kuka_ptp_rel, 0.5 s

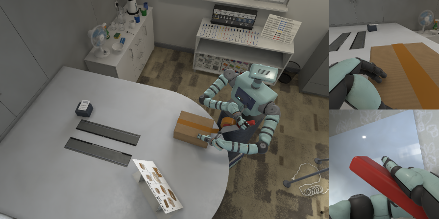R joints 70 11 -51 115 41 -54 115, 293 239 1383, -26 89 -37, 83 40 38, 0, tips 55 81 65, 18 34 67, 4 34 61. L joints 70 45 -65 80 136 -54 17, 504 26 1191, -42 -53 -74, -76 65 -3, 65, tips 13 -1 104, 18 -78 106, 4 -78 105. Torso joints 434. Base. Camera 1215 549 2758, -31 -48 -82, -82 57 -2

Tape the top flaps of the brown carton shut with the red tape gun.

R: PTP_REL {A1 -2.47, A2 -1.02, A3 -4.40, A4 -0.52, A5 -4.00, A6 -0.47, A7 -2.76}
L: GRIP(67.2)
L: SET_middle({middle_x -0.9, middle_y -0.8, middle_z 0.0})
